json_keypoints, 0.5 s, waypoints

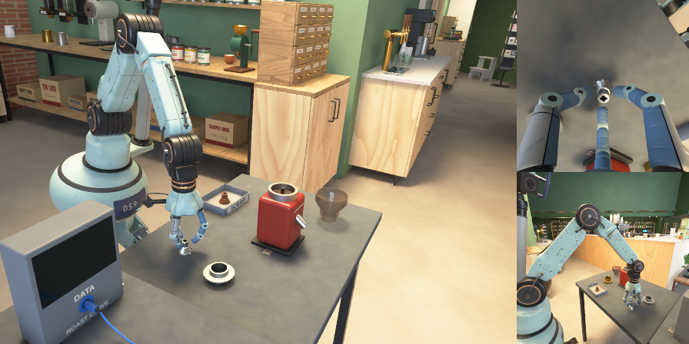R 428 -179 40, 0 0 -100, -20 98 0, 34, tips 0 -25 147, 22 13 147, -21 12 147. Base. Camera 1003 -848 626, -44 80 -40, 86 50 5
{"arm": {"points": [428.1, -178.8, 159.6, 433.0, -205.6, 39.7, 422.2, -152.5, 39.6], "thumb": [0.0, -25.3, 146.6], "index": [21.9, 13.0, 146.7], "middle": [-21.3, 12.2, 146.9]}, "base": [0.0, 0.0, 0.000]}

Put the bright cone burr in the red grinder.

{"arm": {"points": [427.6, -178.6, 153.3, 432.0, -201.9, 33.3, 422.5, -155.8, 33.2], "thumb": [0.0, -19.3, 146.6], "index": [16.9, 10.0, 146.7], "middle": [-15.3, 9.2, 146.9]}, "base": [-0.2, 0.2, 0.000]}
